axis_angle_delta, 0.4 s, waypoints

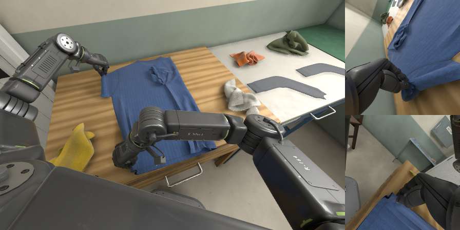R 207 187 184, -2 3 -100, -58 81 3, 0, tips 13 33 105, 18 43 106, 3 41 106, -11 38 103, -23 39 91. L 583 492 213, 19 24 -95, -66 75 6, 0, tips 12 -31 105, 18 -42 105, 2 -39 105, -10 -38 102, -24 -40 92. Base. Head 14 54. Camera 124 21 637, 56 14 -82, 25 -97 0

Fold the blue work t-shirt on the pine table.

right position: 0.8 -1.3 1.1; rotation: 0.75 0.60 0.30 4.2; thumb: 0.5 3.4 -2.0; index: -0.3 -2.0 -1.0; middle: 0.1 -1.1 -0.6; ring: 0.0 0.1 0.0; little: 0.0 0.0 0.0
left position: 2.6 -4.5 0.6; rotation: 0.91 -0.06 0.41 6.0; gripper: 0.0; thumb: 0.5 -3.6 -2.0; index: -0.3 2.1 -1.1; middle: 0.3 0.9 -0.5; little: 0.0 -0.1 0.0
